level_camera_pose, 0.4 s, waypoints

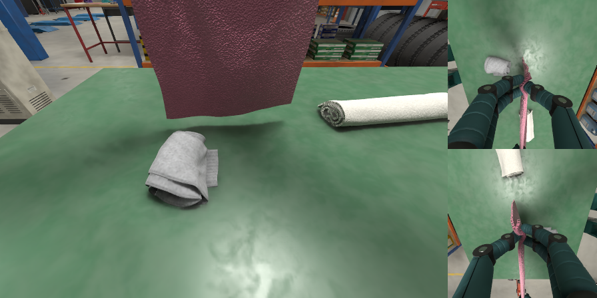R 100 -49 291, -3 100 3, 1 3 -100, 0, tips 0 -10 146, 12 5 147, -12 6 147. L -105 -49 291, 3 100 3, 1 -3 100, 0, tips 0 11 146, 12 -5 147, -12 -5 146. Base. Head 0 43. Camera 1038, 0 68 73, 100 0 0
R525488323497600503501503400000t500500500i500500500m500500500 L474488323503600503501497600000t500500500i500500500m500500500 B500500500 E500500

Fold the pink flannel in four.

Rt500524486i500481490m500481490 Lt500476487i500518490m500518491
